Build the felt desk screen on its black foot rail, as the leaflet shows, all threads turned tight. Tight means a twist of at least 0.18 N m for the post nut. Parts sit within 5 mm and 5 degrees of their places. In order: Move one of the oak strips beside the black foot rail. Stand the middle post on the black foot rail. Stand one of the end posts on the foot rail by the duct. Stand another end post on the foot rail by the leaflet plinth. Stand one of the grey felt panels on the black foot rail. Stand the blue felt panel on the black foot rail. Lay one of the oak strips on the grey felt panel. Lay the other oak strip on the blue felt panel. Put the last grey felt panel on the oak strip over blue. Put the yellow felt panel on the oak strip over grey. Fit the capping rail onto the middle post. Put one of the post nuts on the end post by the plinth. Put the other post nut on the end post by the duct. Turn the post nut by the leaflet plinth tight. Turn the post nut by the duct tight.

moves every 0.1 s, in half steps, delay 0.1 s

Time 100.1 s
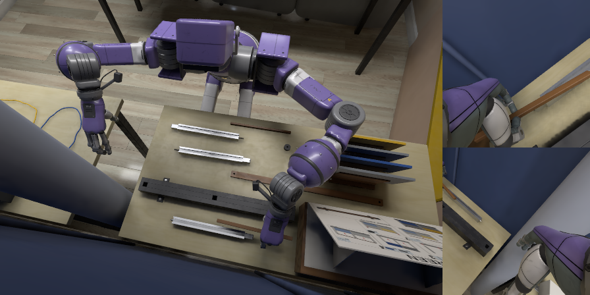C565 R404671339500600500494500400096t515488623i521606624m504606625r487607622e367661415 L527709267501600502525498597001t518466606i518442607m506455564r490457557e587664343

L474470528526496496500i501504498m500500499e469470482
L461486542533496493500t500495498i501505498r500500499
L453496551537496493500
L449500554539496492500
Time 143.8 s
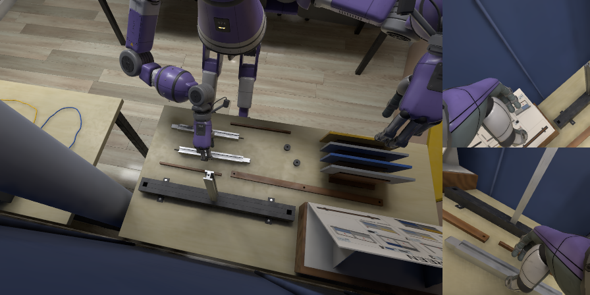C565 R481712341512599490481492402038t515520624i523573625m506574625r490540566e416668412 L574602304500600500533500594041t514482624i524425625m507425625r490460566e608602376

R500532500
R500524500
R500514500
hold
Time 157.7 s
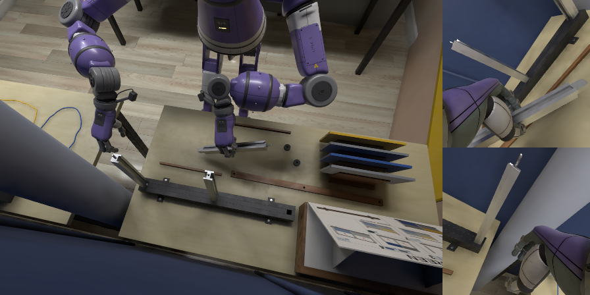C565 R405683339501600500460500408042t515518624i523575626m506575625r490540566e378635428 L503692333539591491523500597019t515471624i524437625m506437625r490458556e565650361

L562468423494502469500e519458477
L560466425493500467500e513460480
L562464423491500465500e509460481
L562466427491500463500e508464483
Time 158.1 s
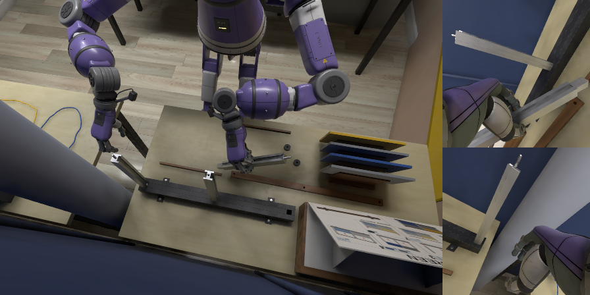C565 R405683339501600500460500408042t515518624i523575626m506575625r490540566e378634428 L517684317559579486523500597019t515471624i524436625m506436625r490457556e569641356

L561466429491498463500e504466483
L559466433493498465500
L558468437493498465500
L560470437491498463500
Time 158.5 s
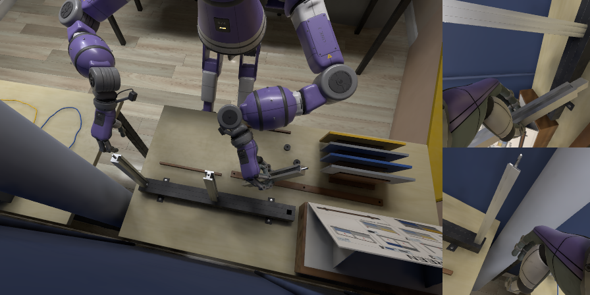C565 R405683339501600500460500408042t515518624i523575626m506575625r490540566e378634428 L531676302578560483522499598019t515471624i524436625m506436625r490457556e570634353

L554476440491498463500
L553482442491498463500
L544492451491500465500
L535504463491500465500e485498492
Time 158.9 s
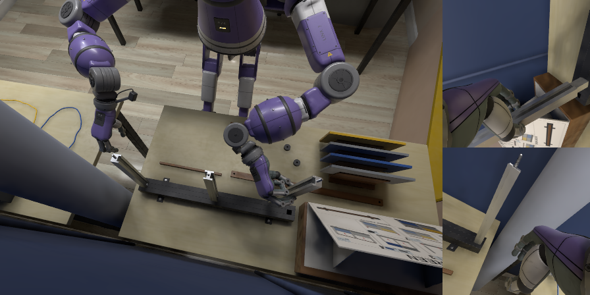C565 R405683339501600500460500408042t515518624i523575626m506575625r490540566e378634428 L543671289592535482520499598019t515471624i524436625m506436625r490457556e569630351

L525512474494500471500e479504493
L512516486495500478500t500486496i499507498m500507497e479510497
L503514495496502486500
L500510500
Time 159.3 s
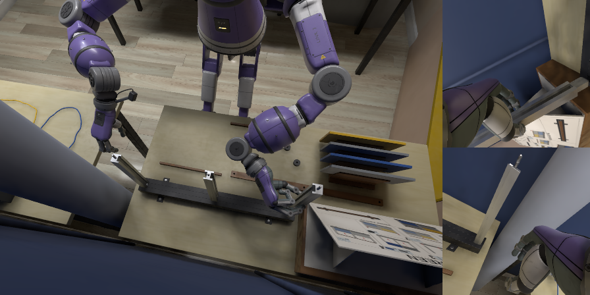C565 R405683339501600500460500408042t515518624i523575626m506575625r490540566e378634428 L548673284597516481520500598019t515471624i524436625m506436625r490457556e565631350

L500502500500500498500
hold
hold
Lr500503502
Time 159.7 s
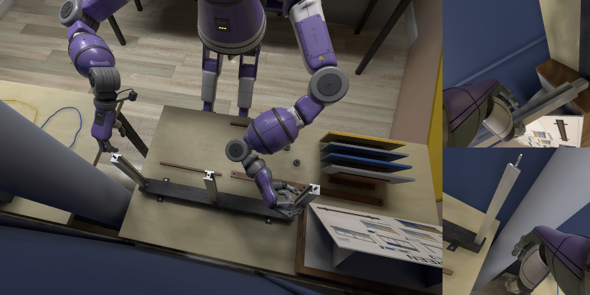C565 R405683339501600500460500408042t515518624i523575626m506575625r490540566e378634428 L548673284597514480520500598019t515471624i524436625m506436625r490457556e564632350

hold
Lr500503502
Lr500503502
Lr500502501
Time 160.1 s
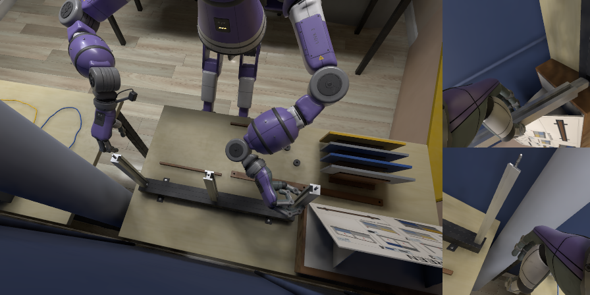C565 R405683339501600500460500408042t515518624i523575626m506575625r490540566e378635428 L548673284597514480520500598019t515471624i524436625m506436625r490462558e564632350

hold
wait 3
L502506500
L504512499
L504518499
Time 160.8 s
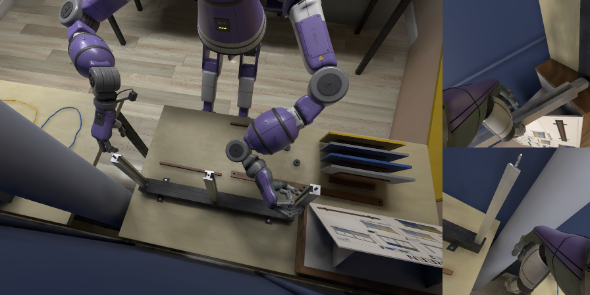C565 R405683339501600500460500408042t515518624i523575626m506575625r490540566e378634428 L548674284597514480520500598019t515471624i524436625m506436625r490462559e564632350

L502518500
L500524500
L498530500
L498532500
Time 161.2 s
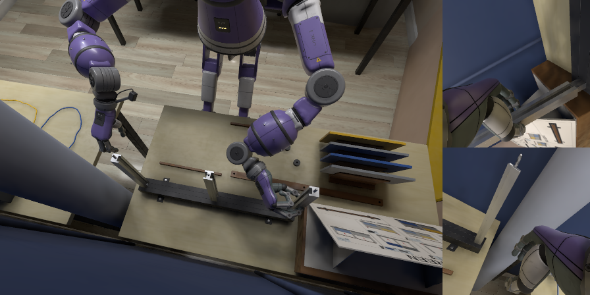C565 R405683339501600500460500408042t515518624i523575626m506575625r490540566e378634428 L549679284597514480520500598019t515471624i524436625m506436625r490462559e563634350

L500530500500502500500
L500518500
L500506500
hold
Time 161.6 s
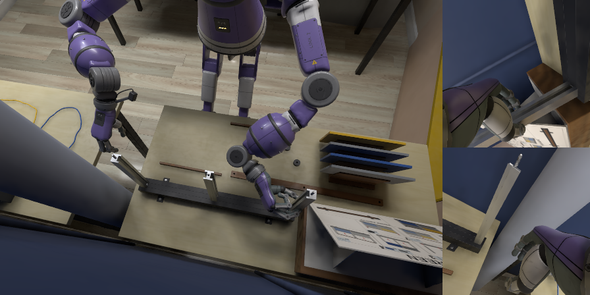C565 R405683339501600500460500408042t515518624i523575626m506575625r490540566e378635428 L548684284597514480521500598019t515471624i524436625m506436625r490462559e561637351

hold
Lt500493498i500503499m500504499
L498500500t501500500i500501500m500501500
Lt500499500i500501500m500501500
Lt500499500i500501500m500501500
Li500501500
L494500503
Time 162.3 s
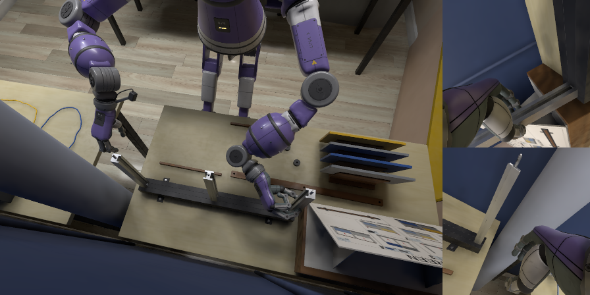C565 R405683339501600500460500408042t515518624i523575626m506575625r490540566e378635428 L548684284597514479521500598022t515473624i524436625m506436626r490462559e561637351

L475498506m500501499
L455494510t500497499
L454490519503500510500e483494492
L463486527505500522500t500497499
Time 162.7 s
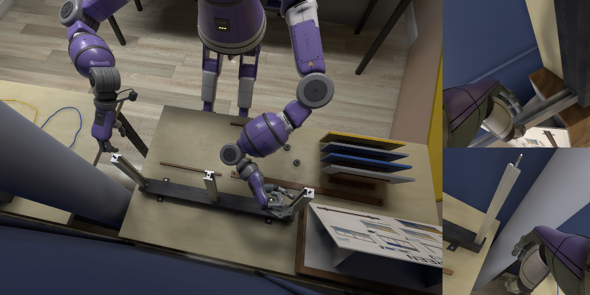C565 R405683339501600500460500408042t515518624i523575626m506575625r490540566e378635428 L542683285597515479521500598020t515471624i524436626m506436625r490462559e558638351

L488484544508498529500t500499500m500499500r500499504
L508482559511500533500t500500501i500499500
L530480569511500537500t500501501r500499505
L548478566511498537500r500498504
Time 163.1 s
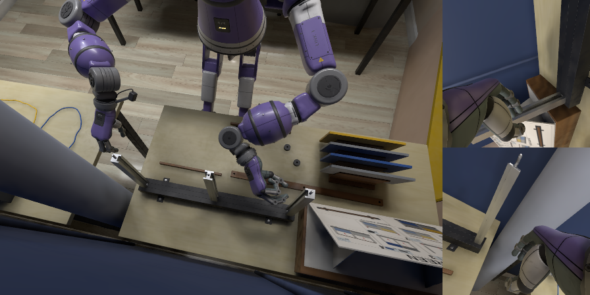C565 R405683339501600500460500408042t515518624i523575626m506575625r490540566e378635428 L540680296591537480522498598019t515470624i524436625m506436625r490461562e565635352

L566478551511496537500
L579478533511496537500r500499502e608454550
L591480518511496537500
L596482507511496539500
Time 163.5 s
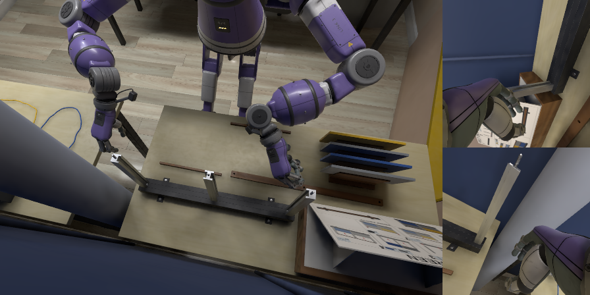C565 R405683339501600500460500408042t515518624i523575626m506575625r490540566e378635428 L553677305578561486521496598020t515471624i524436625m506436625r490460565e587629360

L599484502513496539500
L599486500513496537500
L601486498511496537500
L599488500511496537500
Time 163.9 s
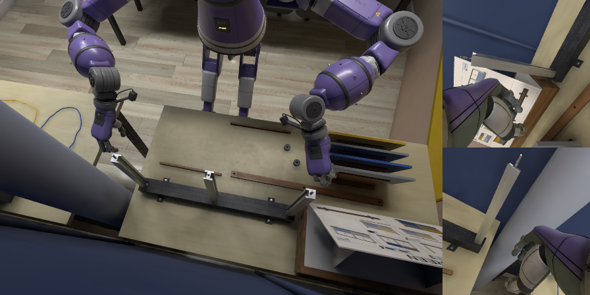C565 R405683339501600500460500408042t515518624i523575626m506575625r490540566e378635428 L573674306559581494520493598020t515471624i524436625m506436625r490460566e606617376

L597490501511496539500
L599492498509496539500
L598496496509496539500
L594500497509498537500
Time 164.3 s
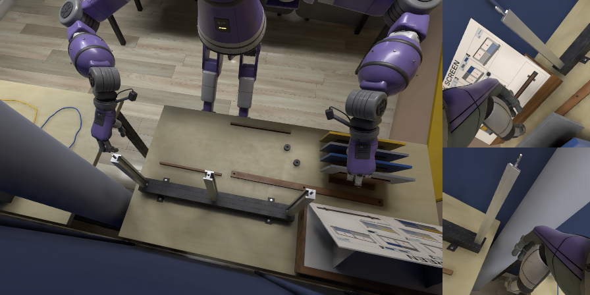C565 R405683339501600500460500408042t515518624i523575626m506575625r490540566e378635428 L594673307534594503519490598020t515471624i524436625m506436625r490460566e615606392

L584506496509498537500
L566514497509496535500
L538520501506498527500
L518520501503498520500
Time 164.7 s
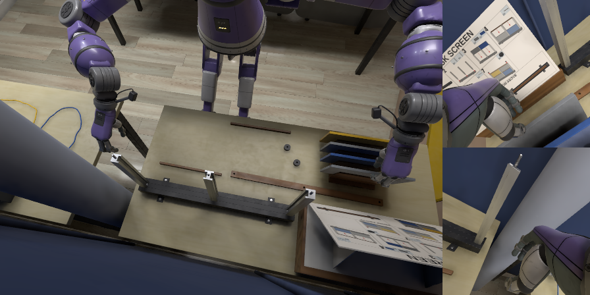C565 R405683339501600500460500408042t515518624i523575626m506575625r490540566e378635428 L609675306509599510520489597020t515471624i524436625m506436625r490460566e617603396

L506512501
L500506500501500504500
hold
hold
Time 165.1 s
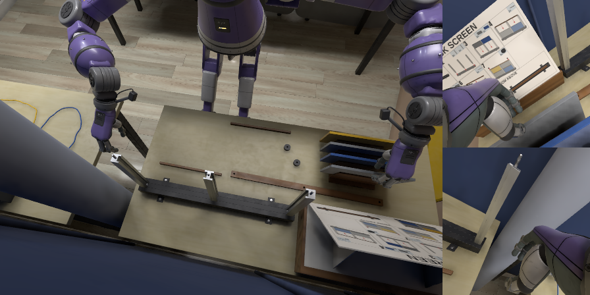C565 R405683339501600500460500408042t515518624i523575626m506575625r490540566e378635428 L610677306502599510520490597020t515471624i524436625m506436625r490460566e616604395

L501516506
L501530510
L502538512
L501536508
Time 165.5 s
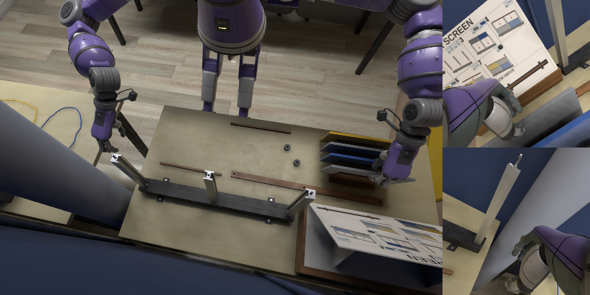C565 R405683339501600500460500408042t515518624i523575626m506575625r490540566e378635428 L610681308502599510520489597020t515471624i524436625m506436625r490460566e616604395

L501532508
L501526506
L501514504
hold
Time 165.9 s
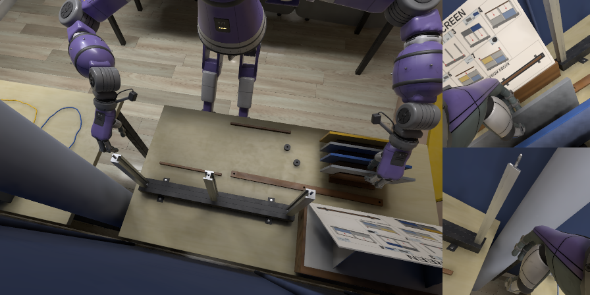C565 R405683339501600500460500408042t515518624i523575626m506575625r490540566e378635428 L610688309502599510520489597020t515471624i524436625m506436625r490460566e616605394

L500500500
hold
Lt500497500i500503500m500502500
Lt500495500i500505500m500504500
Lt500495500i500505500m500504500
Lt500495500i500506500m500504500
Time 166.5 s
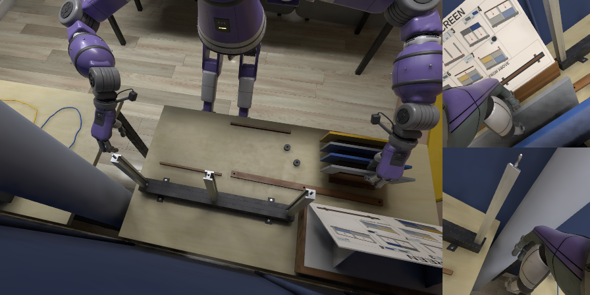C565 R405683339501600500460500408042t515518624i523575626m506575625r490540566e378635428 L610688309502599510520489597014t515467624i524439626m506438625r490460566e616605394

Lt500495500i500505500m500504500
Lm500504500
Lt501495498i499503498m500501499
Lt502486494i498507496m500505497r500499498
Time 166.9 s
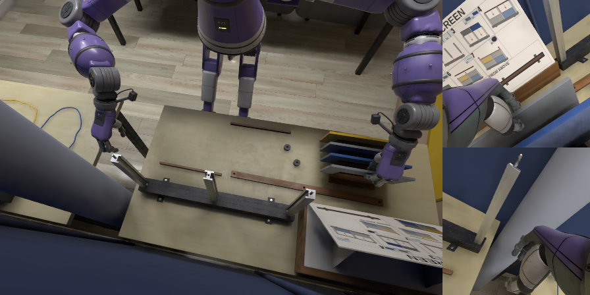C565 R405683339501600500460500408042t515518624i523575626m506575625r490540566e378635428 L610688309502599510520489597006t515464625i524443626m506442625r490460566e616605394

L500498500t502480492i498510496m499507496r500500497
L499482496t502481492i498510496
L499464492t503476489i497513495m499510495r500500497
L498440486i497513495m500510495r500500497
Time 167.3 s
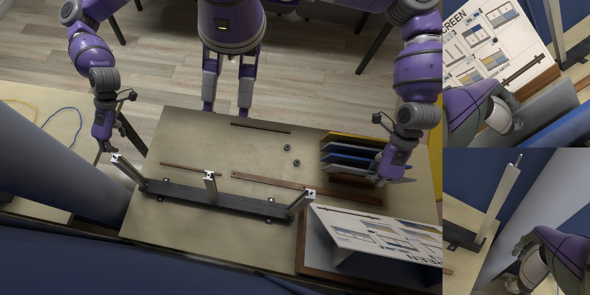C565 R405683339501600500460500408042t515518624i523575626m506575625r490540566e378635428 L610685309502599510520489597002t515461623i524444625m506443624r490460563e616605394

L496424484i497514495m500511495
L489414481r500500497
L479414483498500500500t503479491i497513495m499510496
L459414481496500501500t503480492i498511495m499509496r500499497
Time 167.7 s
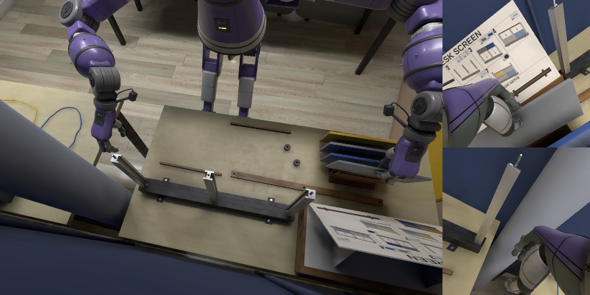C565 R405683339501600500460500408042t515518624i523575626m506575625r490540566e378635428 L609669305502599510520490597001t515461623i524445625m507443624r490460559e617603395

L439418482496500501500t502483493i498510496m499507497
L421424483496500501500t502485494i498509496m499506497r500499498
L415432484496500501500t502486494i498507497r500499499
L413438484494500501500t502487495m499505497
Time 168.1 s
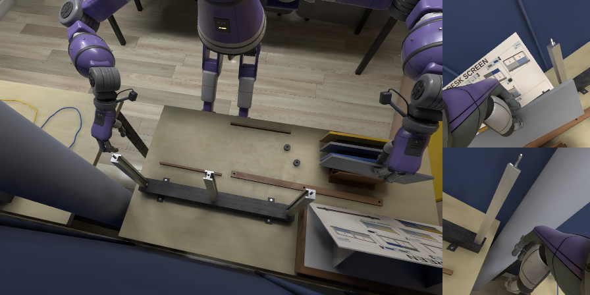C565 R405683339501600500460500408042t515518624i523575626m506575625r490540566e378635428 L595653302502600507520493598002t515461623i524445625m506443624r490459557e616601395

L409438484494500501500r500499499
L407440485496500501500t503483494i498509497m500506497e484506456
L409442484496500503500t503481492i498510496m500508496e479502452
L409442484494500501500t503480492
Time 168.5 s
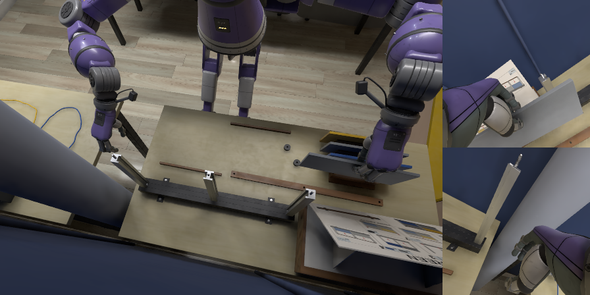C565 R405683339500600500460500408042t515518624i523575626m506575625r490540566e378635428 L576639298502600503520497598002t515461623i523444625m506443624r490457556e614603387

L405444487494500501500i498511496
L406444489494500501500
L404444489496500501500
L402448489496500501500t503482493i498510496m499508497
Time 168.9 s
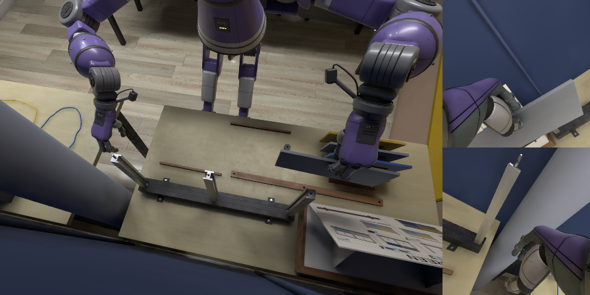C565 R405683339500600500460500408042t515518624i523575626m506575625r490540566e378635428 L556628295501600499519501598002t515461623i523445625m507443624r490457556e607604376

L399450488494500501500e444488433
L397456488494500501500t503483493i498509496m499507497e441484438
L397462488494500501500t503484494
L404476489494500503500i499508497m499506497
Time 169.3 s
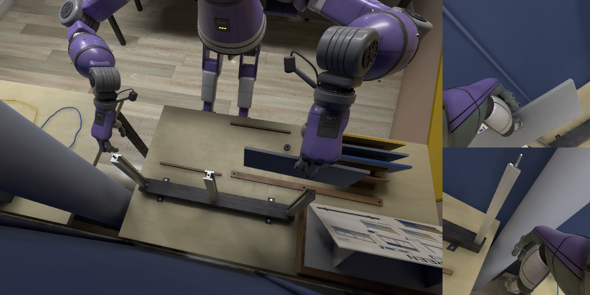C565 R405683339500600500460500408042t515518624i523575626m506575625r490540566e378635428 L535617293501600495519505598002t515461623i523445625m506443624r490457556e596602362

L412490490494500503500t502485494
L437506495494502503500
L461518497494502503500
L486518500
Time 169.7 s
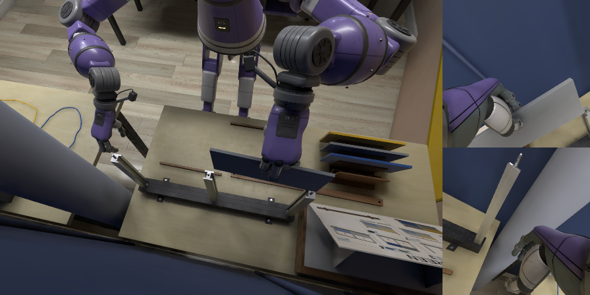C565 R404683339501600500460500408042t515518624i523575626m506575625r490540566e378634428 L519616291499600491520509598002t515461623i524445625m506443624r490457556e584601353

L496508501
hold
hold
Lt503484494r500503502
hold
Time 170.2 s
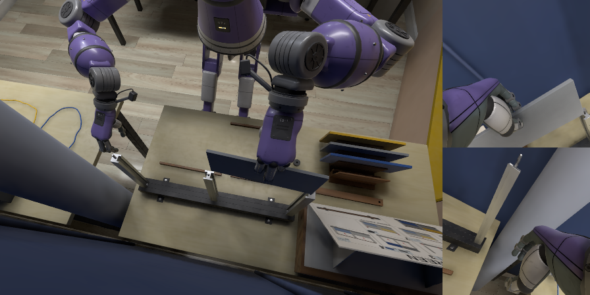C565 R405683339501600500460500408042t515518624i523575626m506575625r490540566e378634428 L517618291499600490520510597002t514461623i524445625m506443624r490457556e584603353

Lr500503502
Lt502484494r500503501
Lr500502501
hold
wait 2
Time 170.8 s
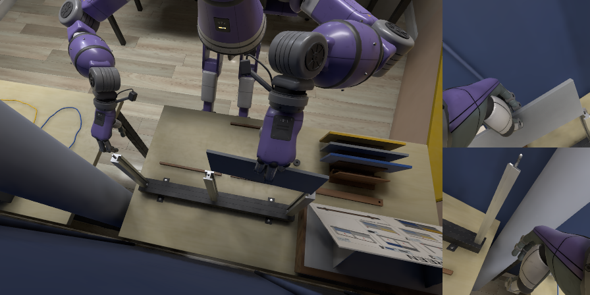C565 R405683339501600500460500408042t515518624i523575626m506575625r490540566e378634428 L518618291499600490520510598002t514461623i524445625m506443624r490462558e584603353

hold
L500508500500494502500
L500518500500490502500
L500524500500492502500
L498526500
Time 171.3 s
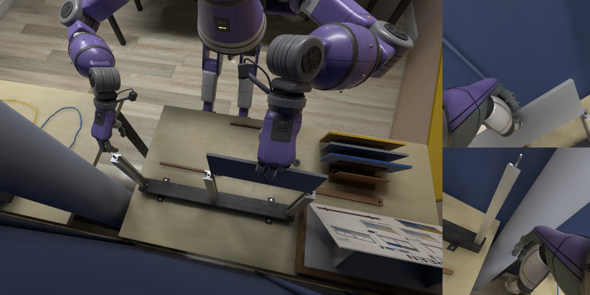C565 R405683339501600500460500408042t515518624i523575626m506575625r490540566e378634428 L518620291498600490515510598002t514461623i524445625m506443624r490462558e584604353

L500524500500498500500
L500524500
L500522500
L500520500
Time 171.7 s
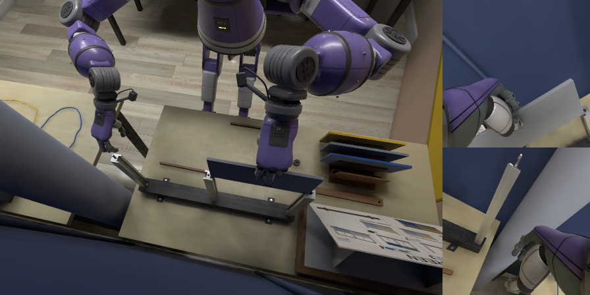C565 R405683339501600500460500408042t515518624i523575626m506575625r490540566e378634428 L517626291498600490514510599002t514461623i524445625m506443624r490462558e585606353

hold
L500504500
hold
hold
L500526500e509504505
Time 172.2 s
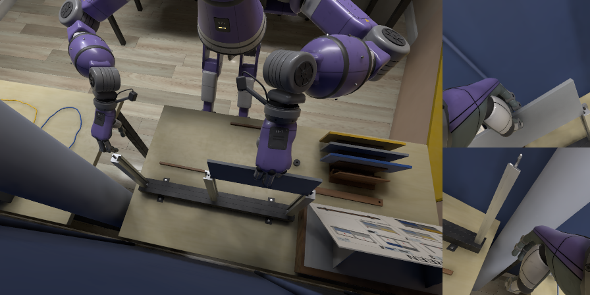C565 R405683339501600500460500408042t515518624i523575626m506575625r490540566e378634428 L517628290498599490514510598002t514461623i524445625m506443624r490462558e585607353

L500552500
L500576500
L500588500
L500600500
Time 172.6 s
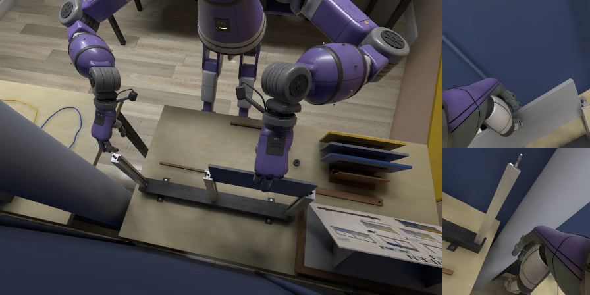C565 R405683339501600500460500408042t515518624i523575626m506575625r490540566e378635428 L517637290498599490514510599002t514461623i524445625m506443624r490462558e587610355

L500596500
L500600502e504534512
L500598500e502532512
L500600500e497536510
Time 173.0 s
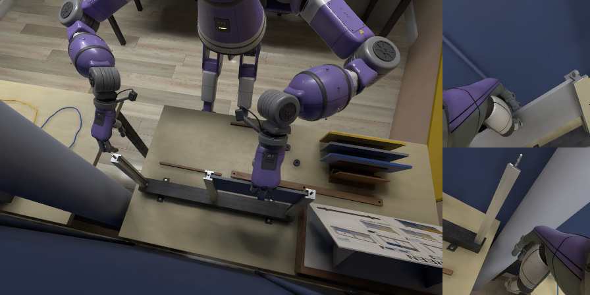C565 R405683339501600500460500408042t515518624i523575626m506575625r490540566e378635428 L517658291498600490514510599002t514461623i524445625m506443624r490462558e588619357

L500596500e495538509
L500590502e493538509
L500578500e491532507
L500560500498500500500
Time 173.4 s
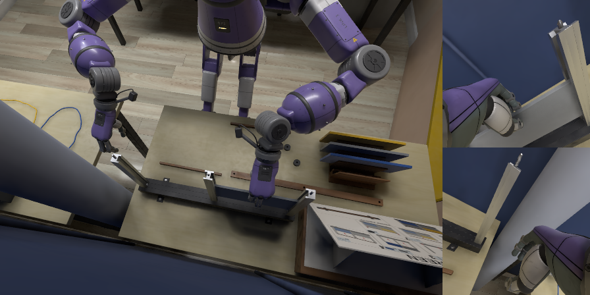C565 R405683339501600500460500408042t515518624i523575626m506575625r490540566e378635428 L517679291498600491514510599002t514462623i524445625m506443624r490462558e587627359

L500544500
L498520500
hold
L500500500
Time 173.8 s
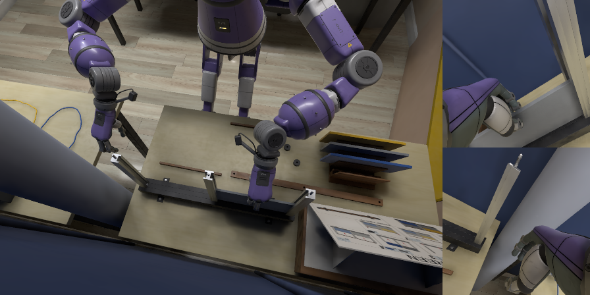C565 R405683339501600500460500408042t515518624i523575626m506575625r490540566e378634428 L517688291498599490514510598002t514461623i524445625m506443624r490462558e585631360

hold
Lt502488496i499506498m500505498
Lt501496499i500502499m500502499
L500498500t500501500i500499500m500499500
Lt500501500i500498500
Lt500501500i500498500m500498500
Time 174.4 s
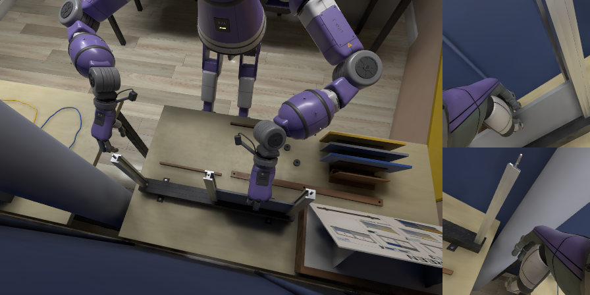C565 R405683339501600500460500408042t515518624i523575626m506575625r490540566e378634428 L517688291498599490514510598006t514463624i525443625m506442625r490462558e585631360

L500498500t500502500i500498500m500498500
L500494500t500505500i500494500m500494500r500500501
L500474500t500506500i499494500r500499504
L502454502t501505500r500499504
L511446509502500500500r500499504
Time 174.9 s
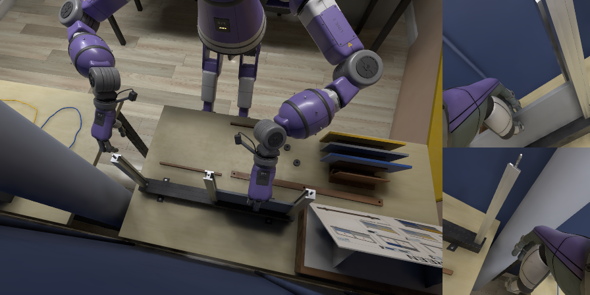C565 R405683339501600500460500408042t515518624i523575626m506575625r490540566e378635428 L517686291498599490514511598015t514468624i524438625m506437625r490462560e586630360

L529450516504502499500r500498504
L553460533506502499500
L575468546506502499500
L592476552506502499500
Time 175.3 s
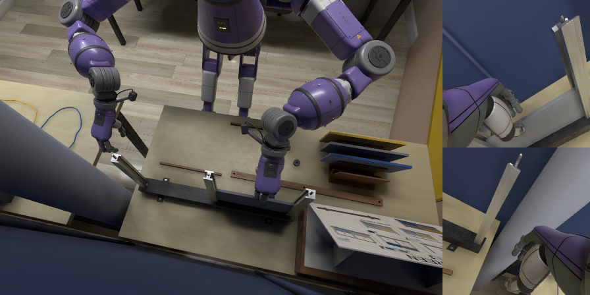C565 R405683339501600500460500408042t515518624i523575626m506575625r490540566e378634428 L523676294498600492515508599019t515470624i524436625m506435625r490460565e592624363

L598484549506502499500r500500501
L601488544508502499500
L606488538508502499500
L609492529508502499500
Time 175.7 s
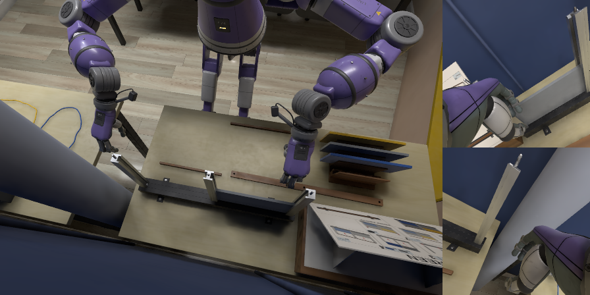C565 R405683339501600500460500408042t515518624i523575626m506575625r490540566e378634428 L543672305499600496516504599020t515470624i524436625m506435625r490460566e607615378

L610494523508502497500
L612498519508502497500
L609500515506500499500
L609504513506500499500
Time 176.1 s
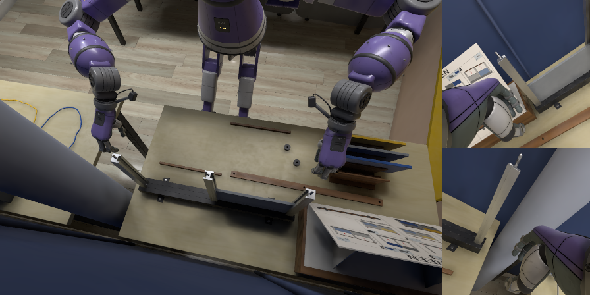C565 R405683339501600500460500408042t515518624i523575626m506575625r490540566e378634428 L567670311500600501518499598020t515470624i524436625m506435625r490460566e616605393

L611506515506502499500
L613510515506502497500e509482535
L611514515506500497500
L605520516506500497500
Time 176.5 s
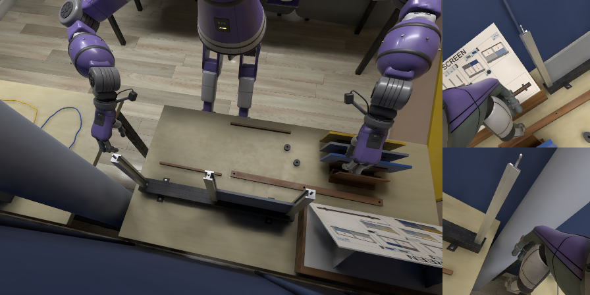C565 R405683339501600500460500408042t515518624i523575626m506575625r490540566e378635428 L590671314501600505519495598020t515470624i524436625m506435625r490460566e618598402

L597526517508502497500
L571532514
L540532511504502499500
L517522506
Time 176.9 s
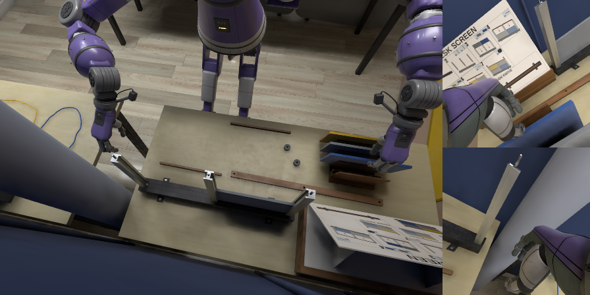C565 R405683339501600500460500408042t515518624i523575626m506575625r490540566e378635428 L610677317502600509519490598020t515470624i524436625m506435625r490460566e619597404

hold
hold
hold
L500514502
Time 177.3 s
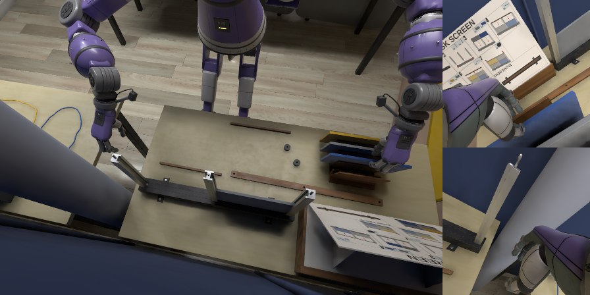C565 R405683339501600500460500408042t515518624i523575626m506575625r490540566e378635428 L612679318502599511520489597020t515470624i524436625m506435625r490460566e618598403

L503530504
L503538508
L501538508
L501532506
